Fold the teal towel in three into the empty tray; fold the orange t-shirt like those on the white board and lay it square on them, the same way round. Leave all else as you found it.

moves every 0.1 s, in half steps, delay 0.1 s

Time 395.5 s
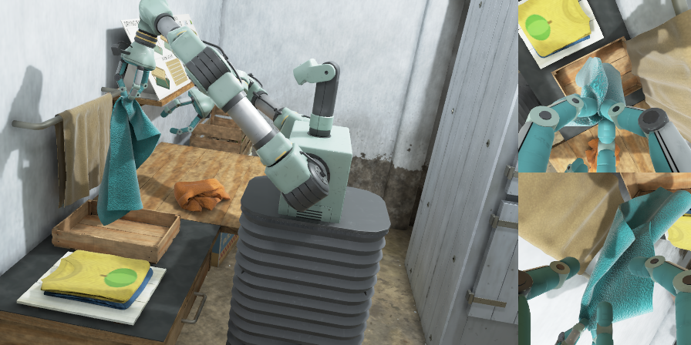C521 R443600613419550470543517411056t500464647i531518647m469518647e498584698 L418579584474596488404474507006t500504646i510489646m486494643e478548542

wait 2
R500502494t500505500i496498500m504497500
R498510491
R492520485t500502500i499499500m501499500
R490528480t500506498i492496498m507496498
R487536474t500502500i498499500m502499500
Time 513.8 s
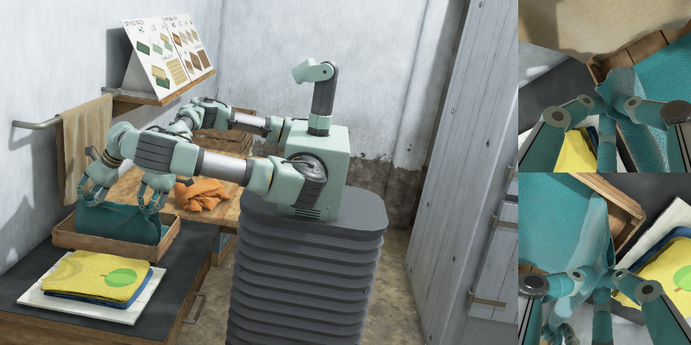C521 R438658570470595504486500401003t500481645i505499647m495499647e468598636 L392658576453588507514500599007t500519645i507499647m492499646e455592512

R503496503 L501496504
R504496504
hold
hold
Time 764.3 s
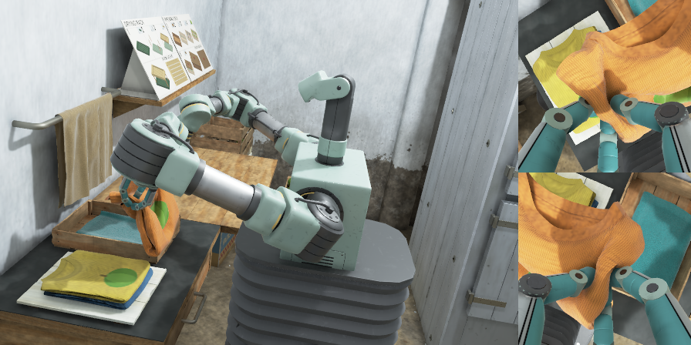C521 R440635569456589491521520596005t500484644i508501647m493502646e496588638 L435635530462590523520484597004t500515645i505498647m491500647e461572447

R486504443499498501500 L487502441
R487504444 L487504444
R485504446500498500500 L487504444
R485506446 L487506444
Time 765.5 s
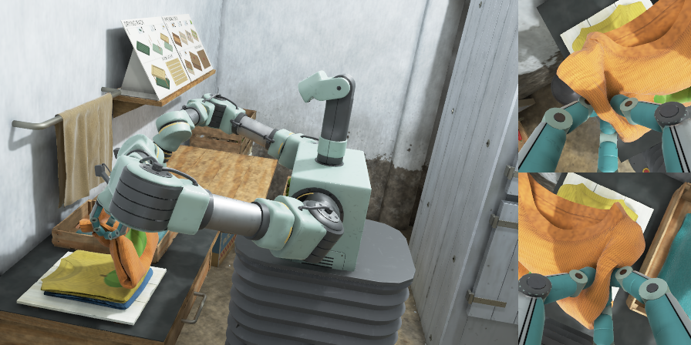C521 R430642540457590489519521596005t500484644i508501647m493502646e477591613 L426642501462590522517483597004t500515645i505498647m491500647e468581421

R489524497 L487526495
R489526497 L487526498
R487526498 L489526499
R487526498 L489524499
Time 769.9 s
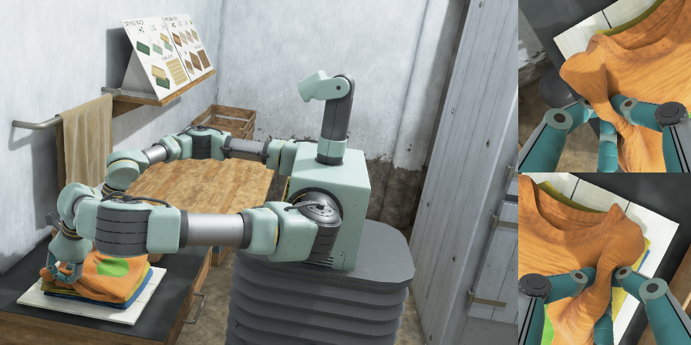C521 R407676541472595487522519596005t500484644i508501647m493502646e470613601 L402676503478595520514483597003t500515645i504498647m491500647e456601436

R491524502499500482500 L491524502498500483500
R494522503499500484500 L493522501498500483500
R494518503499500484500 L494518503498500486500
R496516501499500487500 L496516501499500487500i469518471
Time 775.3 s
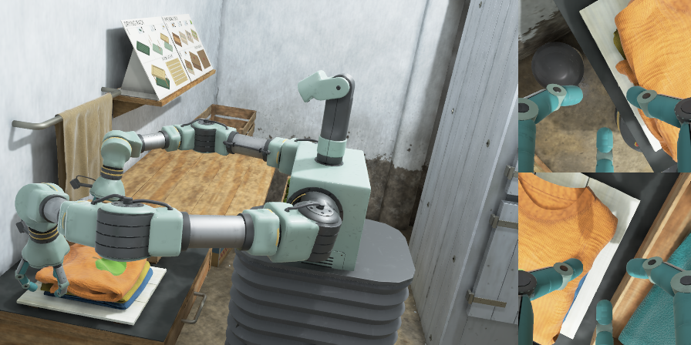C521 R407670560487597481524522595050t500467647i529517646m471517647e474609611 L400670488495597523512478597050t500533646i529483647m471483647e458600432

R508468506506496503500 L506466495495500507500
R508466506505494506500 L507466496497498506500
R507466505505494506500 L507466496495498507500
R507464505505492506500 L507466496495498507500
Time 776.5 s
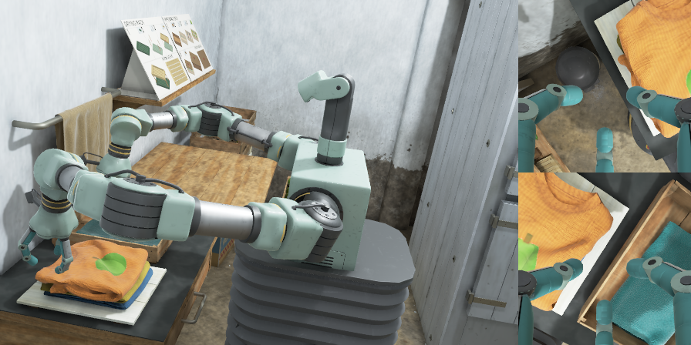C521 R410652562479597489508512599050t500467647i529517646m471517647e477595614 L402652486482597514512488598050t500533646i529483647m471483647e462587427

hold
hold
R506490500501500504500 L504490502500500503500
R509480498501500507500 L508480503498500507500
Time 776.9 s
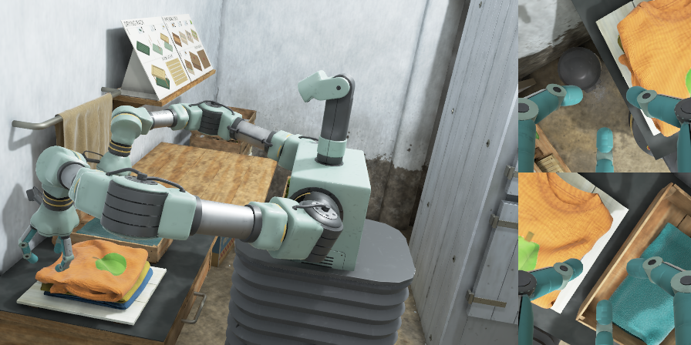C521 R410652562479597490507512599050t500467647i529517646m471517647e477595614 L402652486481597514512488599050t500533646i529483647m471483647e462587427

R513470496502500511500 L513468505499500511500
R514464495504500513500 L517464506499500514500
R517460495504502516500 L518460505499500517500
R517456492505502517500 L518456505498500518500
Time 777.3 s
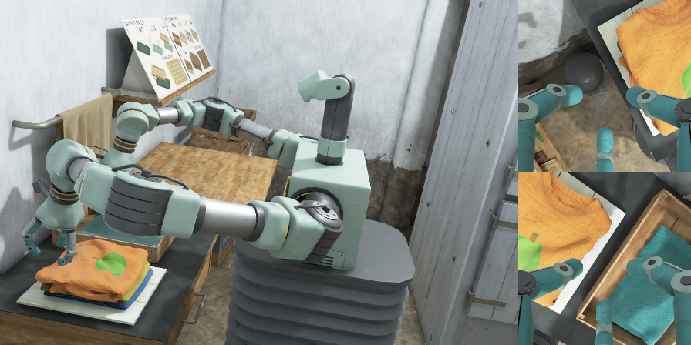C521 R412647561473596492507511599050t500467647i529517646m471517647e478593615 L404647487475596514513489599050t500533646i529483647m471483647e464584425

R517452492505502520500 L520452504498498518500
R519450491505500520500e510480508 L520450507499498520500
R520450492505500520500e510482508 L521450505499498520500
R520450492506502519500 L521450505499500520500
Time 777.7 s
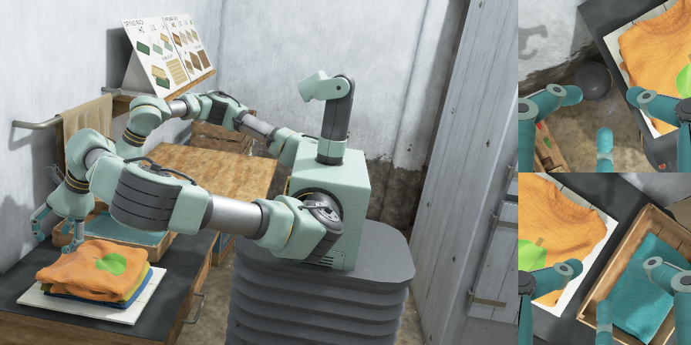C521 R414638560461592495506509599050t500467647i529517646m471517647e481588618 L406639487463592513513492599050t500533646i529483647m471483647e468580422

R519452494506502519500 L521450505499498520500
R517454492505502517500 L520454507499498520500
R516458494504502516500 L518458505498498518500
R514460495504502516500 L515460505498498515500e513476499
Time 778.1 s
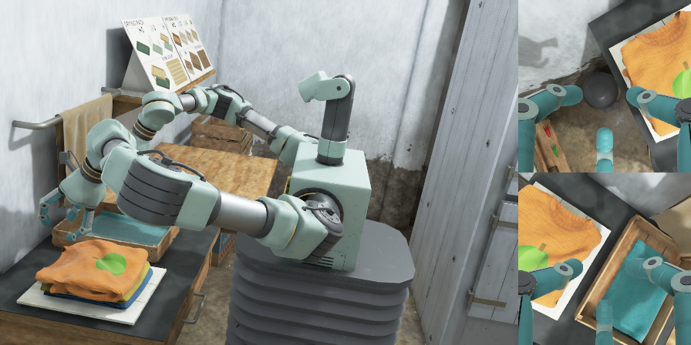C521 R417629558450587499507506600050t500467647i529517646m471517647e483582619 L409629488451586511513494599050t500533646i529483647m471483647e472575419

R513466496502502514500 L513466505499498514500e510478502
R511474498502500511500 L511472503499500511500
R509482498 L508482503
hold
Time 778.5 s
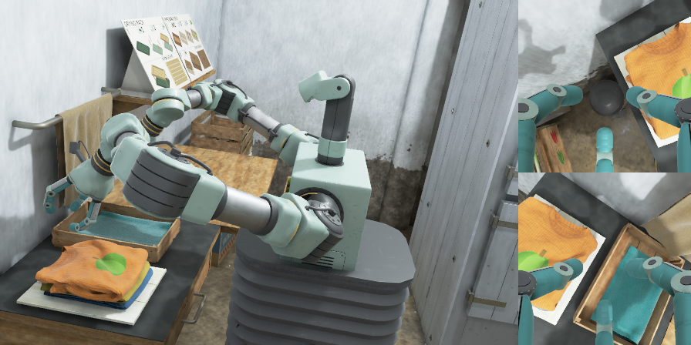C521 R418624558444583500507505600050t500467647i529517646m471517647e485579620 L411624489445582511513496599050t500533646i529483647m471483647e474571419

hold
hold
hold
L495510507499498499500
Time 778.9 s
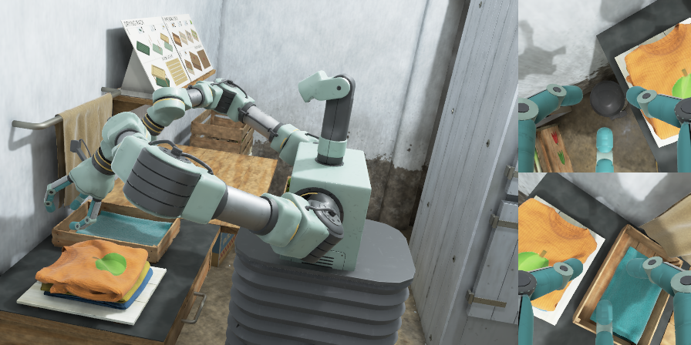C521 R418624557444583500507505600050t500467647i529517646m471517647e485579619 L411624489445583511513496599050t500533646i529483647m471483647e474571419

L488522514497498494500
L479538519495498491500
L473544524493498490500
L470550527491498487500
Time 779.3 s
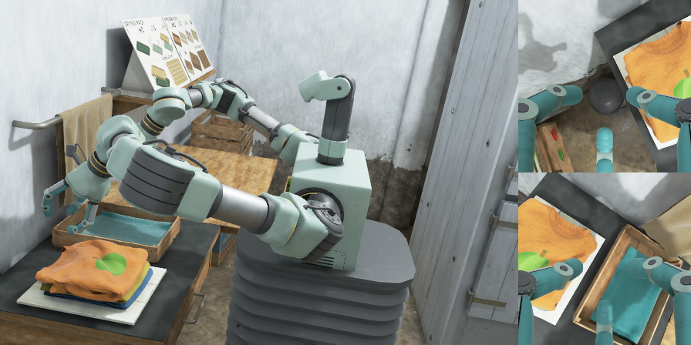C521 R418624557444583500507504600050t500467647i529517646m471517647e485579619 L407630491448585508512498599050t500533646i529483647m471483647e470573424

L469552528492498485500
L468556530491496484500
L468560530491496484500
L466560528488496484500
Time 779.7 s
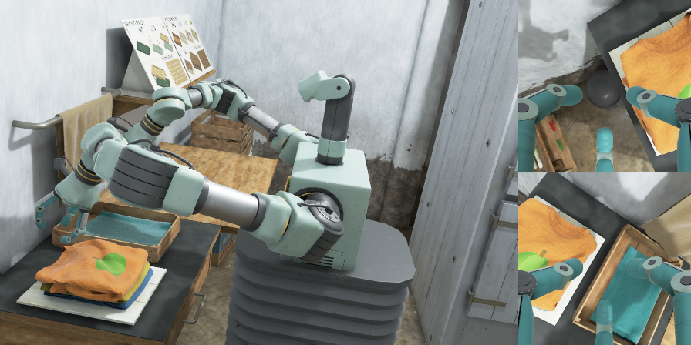C521 R418624557444583500507504600050t500467647i529517646m471517647e485579619 L401641496457590502510503599050t500533646i529483647m471483647e462576435

L466562528489496483500
L468562527488496481500
L473562524488496481500
L478558520488496481500
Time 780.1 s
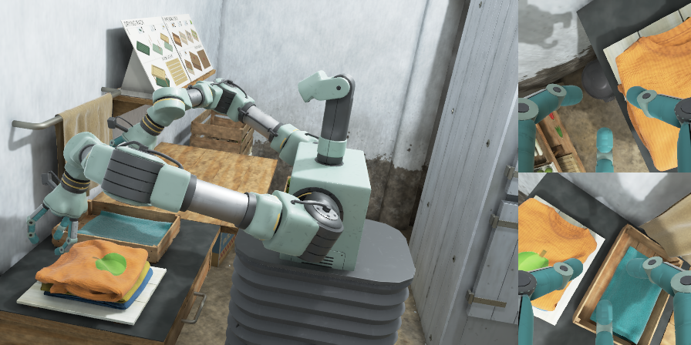C521 R418624558444583500507505600050t500467647i529517646m471517647e485579619 L396651501467594495508508599050t500533646i529483647m471483647e457581446

L481556518489496483500
L485552514492498485500
L490550509493498490500
L491548505
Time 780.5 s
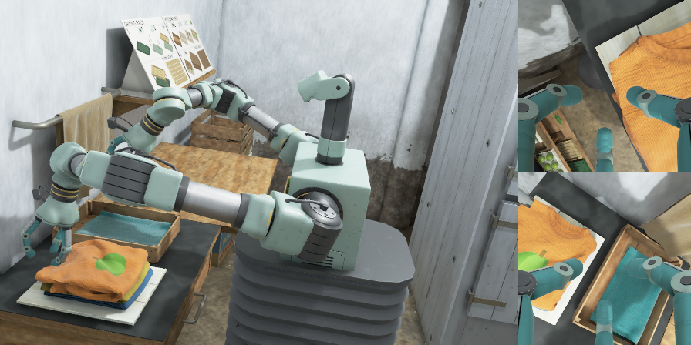C521 R418624558444583500507505600050t500467647i529517646m471517647e485579619 L393662504478597488507513599050t500533646i529483647m471483647e453588458

L494544505
L496540504
L497536503
L497532503
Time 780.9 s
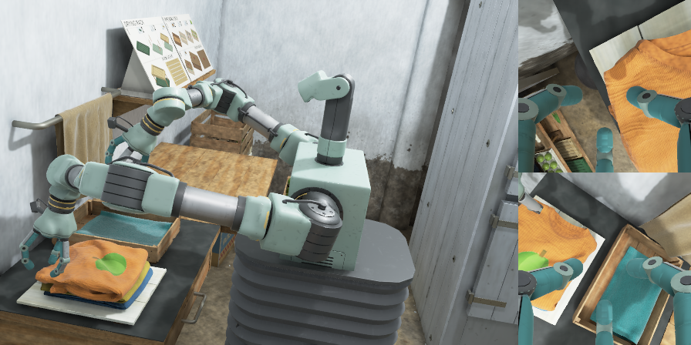C521 R418624558444583500507505600050t500467647i529517646m471517647e485579619 L391671505479597487507515599050t500533646i529483647m471483647e452595463

L499530501
L500524503
L501520501
L503516500
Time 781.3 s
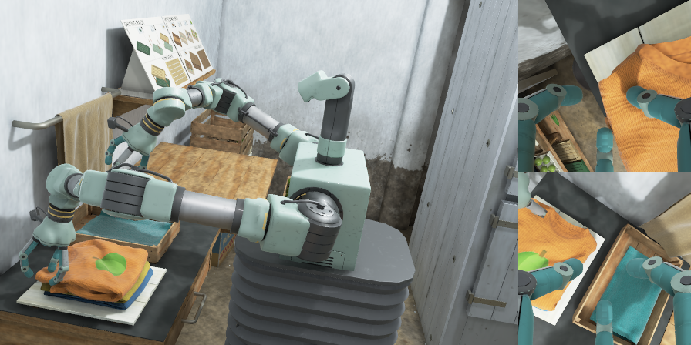C521 R418624558444583500507505600050t500467647i529517646m471517647e485579619 L390677505479597487507515599050t500533646i529483647m471483647e451599465

L501512499
hold
hold
L504498499
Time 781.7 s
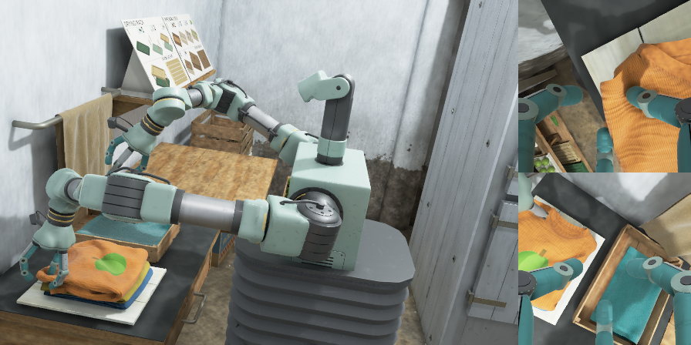C521 R418624558444583500507505600050t500467647i529517646m471517647e485579619 L390678505479597487507515599050t500533646i529483647m471483647e451600465

hold
hold
hold
hold
L503498497
hold
hold
hold
Lt500500501
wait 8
Lt500500499
hold
hold
L503498497
L503500497
L503500494
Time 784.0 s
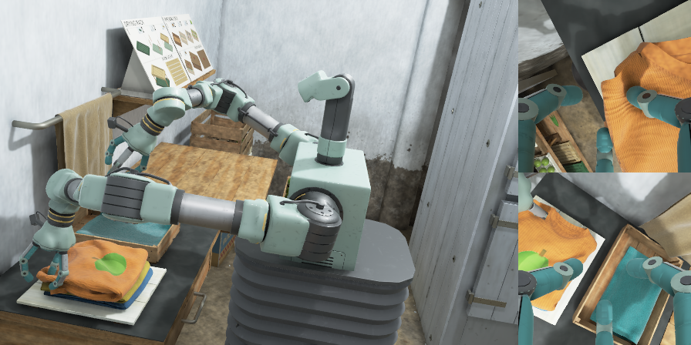C521 R418624558444583500507505600050t500467647i529517646m471517647e485579619 L390679505479597487507515599050t500533646i529483647m471483647e451600464

L502502493
L502500490t500500501
L502500490
L502498490
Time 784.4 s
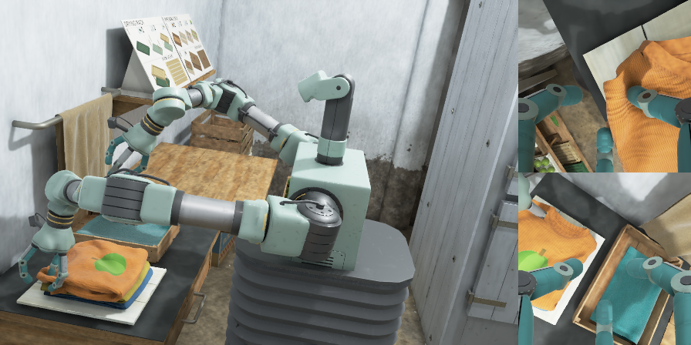C521 R418624558444583500507505600050t500467647i529517646m471517647e485579619 L390679504479597487507514599051t500534647i529483647m471483647e451601464

L503498489t500499500
L502500487
L502500487
L502500487t500498500
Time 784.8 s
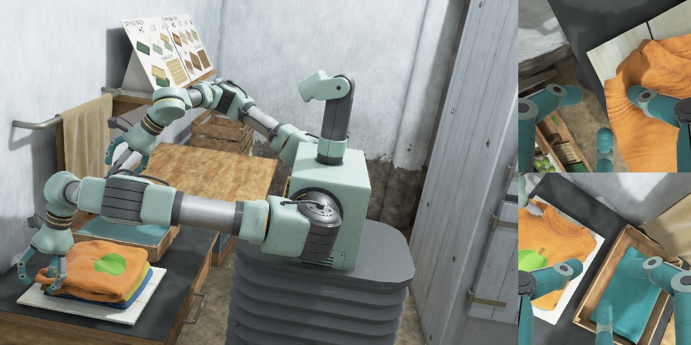C521 R418624558444583500507505600050t500467647i529517646m471517647e485579619 L390679502479597487507514599051t500534647i529483647m471483647e451601462

L502498487
L502498487t500498499
L503498489
L502498493
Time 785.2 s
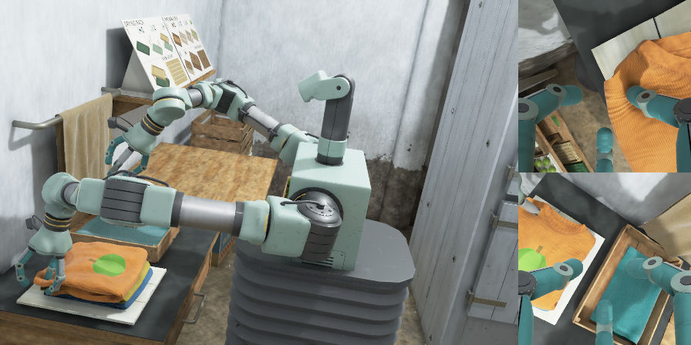C521 R418624558444583500507505600050t500467647i529517646m471517647e485579619 L390679500479597487507514599050t500533647i529483647m471483647e451600461

L502498496
hold
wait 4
L503492500t500500501
L503488500
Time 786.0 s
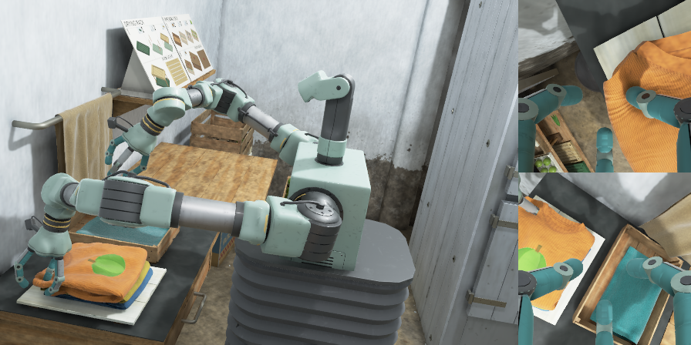C521 R418624558444583500507505600050t500467647i529517646m471517647e485579619 L390679500479597487507514599050t500533646i529483647m471483647e451600460

L504480499
L504476499
L504470499
L504466499
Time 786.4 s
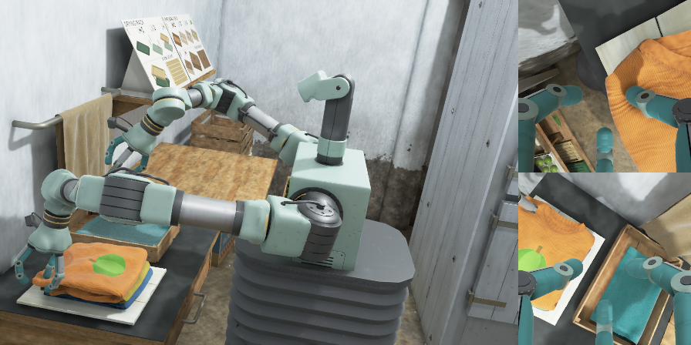C521 R418624558444583500507505600050t500467647i529517646m471517647e485579619 L390676500479597487507515599050t500533647i529483647m471483647e451598460

L504462499
L504456499t500501499
L507450499501502504500
L509446498505502509500
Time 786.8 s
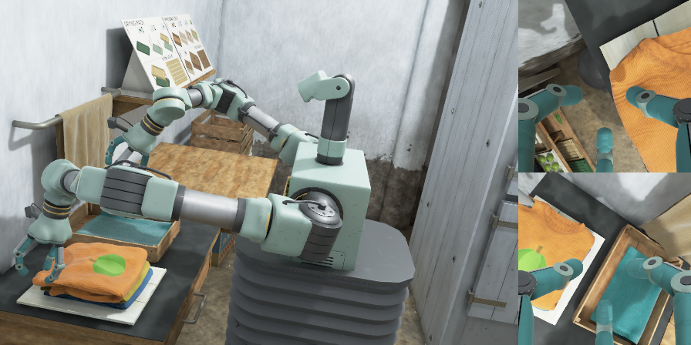C521 R418624558444583500507505600050t500467647i529517646m471517647e485579619 L390670499479597487507515599050t500533647i529483647m471483647e452595459

L512440495509502516500
L517438492510504520500
L524432491510504523500
L529428490510504523500
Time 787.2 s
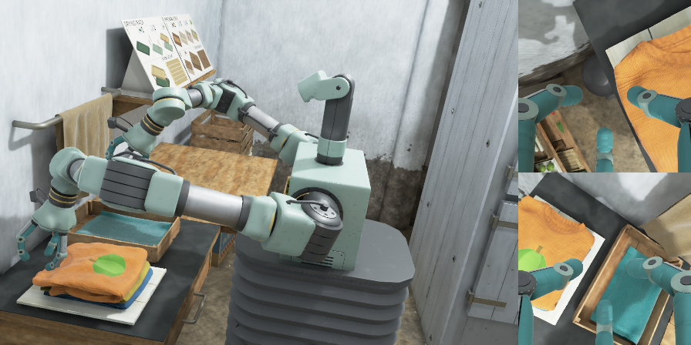C521 R418624558444583500507505600050t500467647i529517646m471517647e485579619 L392659499469595493508510599051t500534646i529483647m471483647e454588452

R503498500 L533424489513504523500
L536422486512504522500
L539422486512504522500
L540422485510504520500
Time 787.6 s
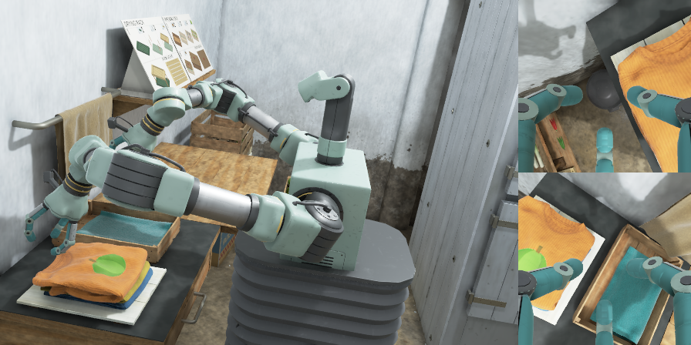C521 R418624558444583500507505600050t500467647i529517646m471517647e485579620 L398644497454589501509504599051t500534646i529483647m471483647e461578437

L542424486509504519500
L542424486509504519500
L539430486508504517500
L536434486508502515500
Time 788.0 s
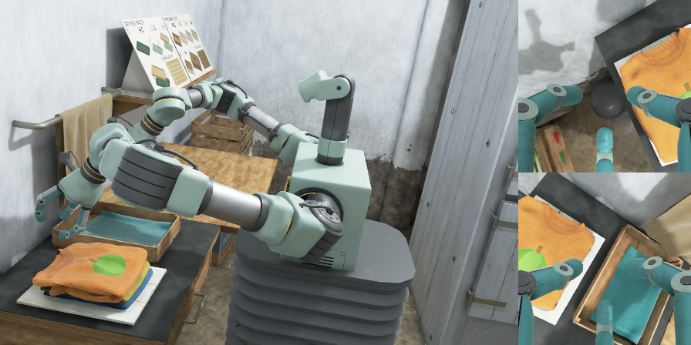C521 R418624558444583500507505600050t500467647i529517646m471517647e485579620 L404632495444583507512499599051t500534646i529483647m471483647e466574429

L533442489506502513500
L527452491505502509500
L517470495503502506500
L509484498
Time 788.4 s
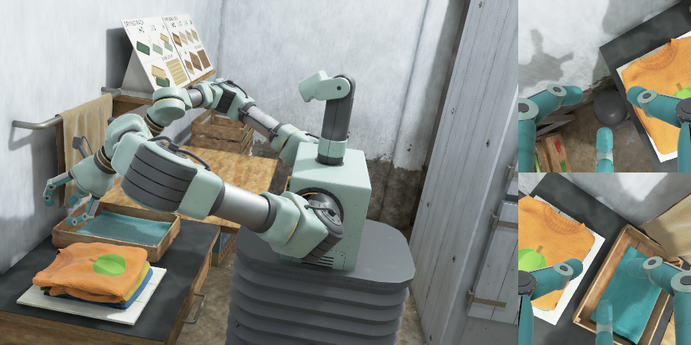C521 R418624557444583500507505600050t500467647i529517646m471517647e485579620 L409623493438578511513496599051t500534646i529483647m471483647e472570422

hold
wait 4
L503498503
hold
hold
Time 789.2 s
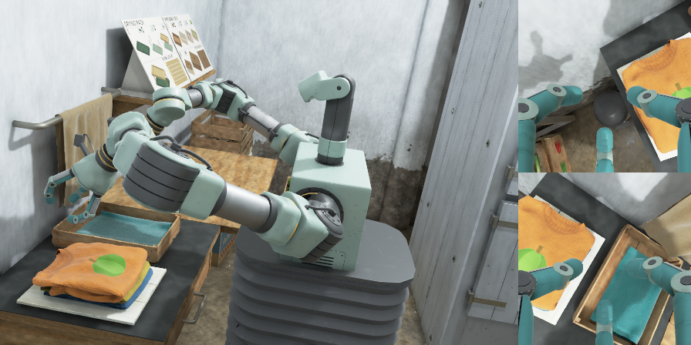C521 R418624557444583500507505600050t500467647i529517646m471517647e485579619 L409622492438578511513496599051t500534646i529483647m471483647e473570421

hold
R507496502t500496500i503502500m497502500 L506496500t500505500i504497500m496497500
R511494503t500488500i510506500m490506500 L511494501t500513500i511493500m488493500
R515492502500500503500t500480500i517510500m483510500 L517494498t500520500i518490500m482490500
R518492502t500476500i522512500m479513500 L519494497t500524500i522487500m478487500
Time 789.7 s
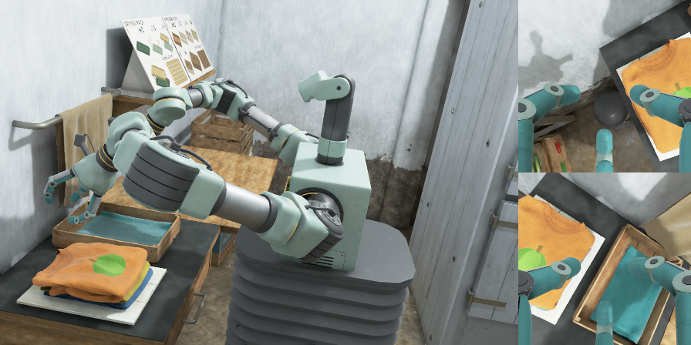C521 R419624558444583500507504600064t500459647i534520647m465520647e485578620 L410622493438578511513496599067t500542646i535479647m464479647e473569421

R521492502t500474500i524513500m477514500 L520492495t500526500i524487500m477487500
R522492504500500503500t500474499i524514499m476514499 L521492497501500501500t500526500i523487500m477487500
R524490505t500480499i519511499m481511499 L523492495t500518500i518490499m482490499
R525490507500500503500t500490500 L524492497t500508500
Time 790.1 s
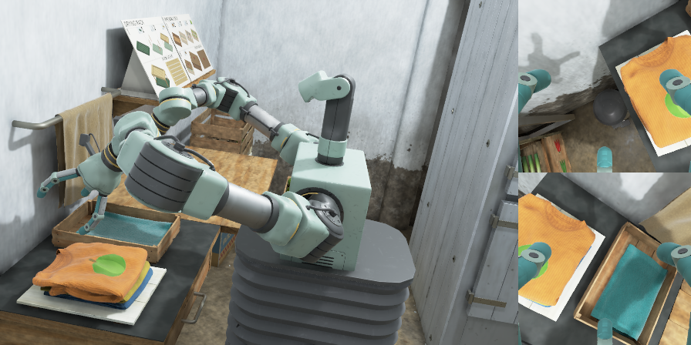C521 R422623558442582500507505600131t500426647i563536647m437537647e487578622 L413621492438577512513496599133t500575647i564463647m436463647e475569419

R527488505500500503500t500495500 L526490495499500501500t500505500
R528490504501500504500t500497499 L527490497499500501500
R529490506t500498499 L529490496t500501500
R529490506 L529492496
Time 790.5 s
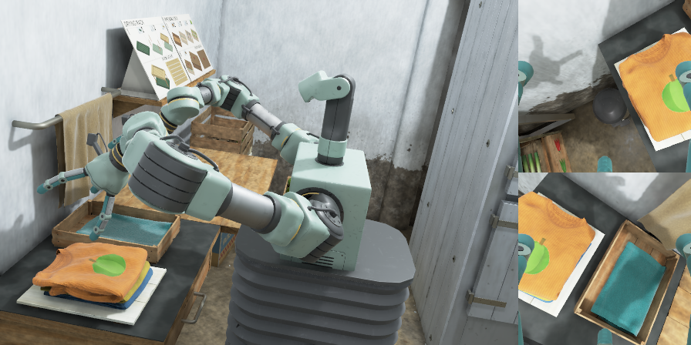C521 R426621559441581500507505600142t500418647i571541646m429541647e488576624 L417620491437577511513496599142t500583647i571459646m429459646e476568418

R532488506500500503500 L530492494501500501500
R532488506t500501500 L530492494
R532488506501500504500 L531490493
R532488506 L530488494499500501500
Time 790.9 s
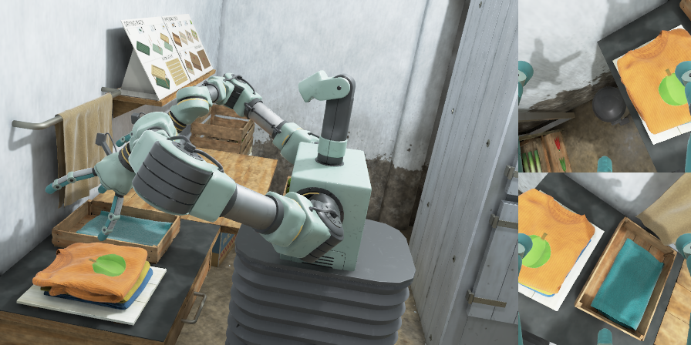C521 R432620560439579500507505600142t500418646i571541646m429541647e491574626 L422619490437577512513496599142t500582647i571459646m429459646e479567415

R532488506500500503500 L530490494
R532488506500500503500 L530490494
R532490506500500503500 L530492494
R529490506 L530490494501500501500
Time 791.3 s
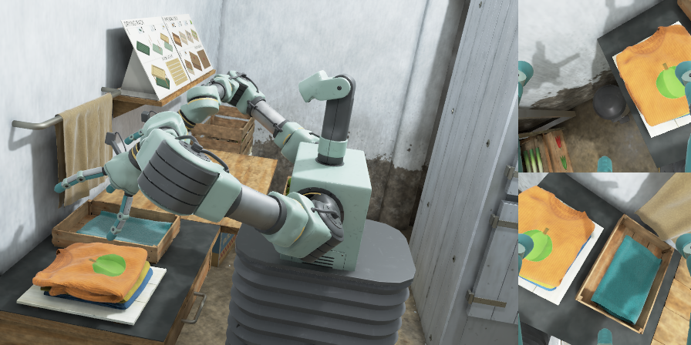C521 R437618561438578501506504600142t500418646i571541646m429541647e494573628 L427617489436576511514496599142t500582647i571459646m429459646e481566413

R529490506500502503500 L529492496
R528488504 L527490494
R528488504501500504500 L527492494
R527490505 L526490495
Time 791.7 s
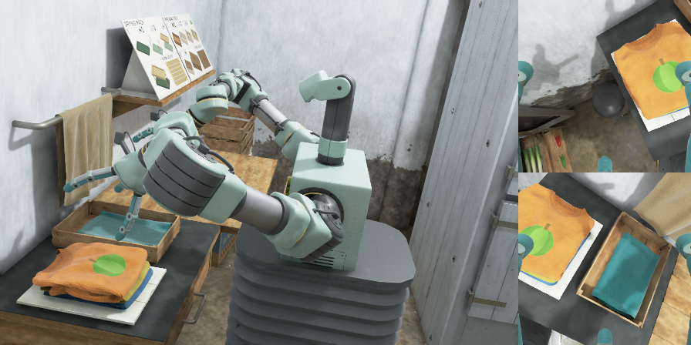C521 R442617562436577501507504600142t500418646i571541646m429541647e496572629 L431616488436576512514496599142t500582647i571459646m429459646e483566412

R525490504500500503500 L524492497
R524490505500500503500 L521492497499500501500
R522492504 L521494497
R520492504 L519494497
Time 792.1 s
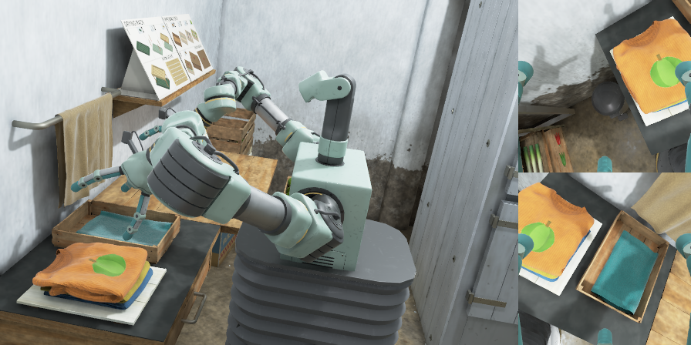C521 R446615562435576501507504600142t500418646i571541646m429541647e498570630 L435615487436576512514496599142t500582647i571459646m429459646e485565411

R518494502 L517494498501500501500e509494498
R515494502501500501500 L514494498
hold
hold
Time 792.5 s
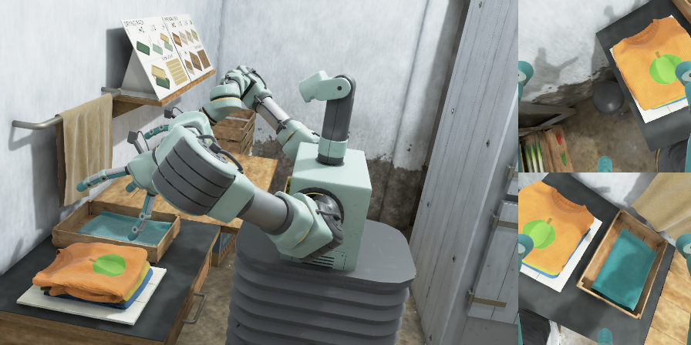C521 R449614563434575501507504600142t500418646i571541646m429541647e499569631 L438614486435575512514496599142t500582647i571459646m429459646e487564410

hold
hold
L503498500
hold
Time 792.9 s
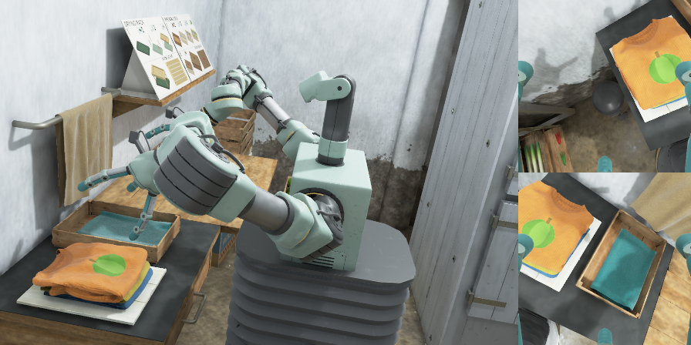C521 R449614563434575502507504600142t500418646i571541646m429541647e499569631 L438614486435575512514496599142t500582647i571459646m429459646e487564410

hold
hold
hold
hold
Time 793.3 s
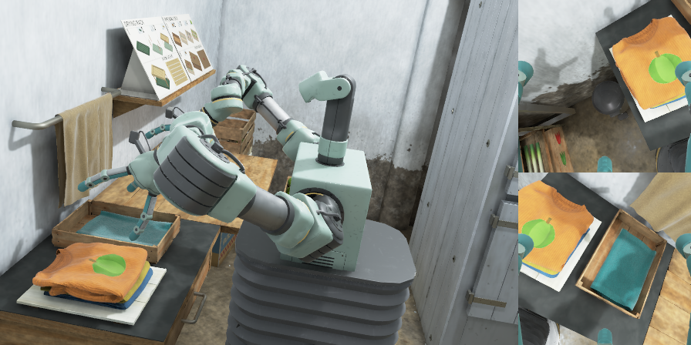C521 R449614563434575502507504600142t500418646i571541646m429541647e499569631 L438614486435575512514496599142t500582647i571459646m429459646e487564410

hold
hold
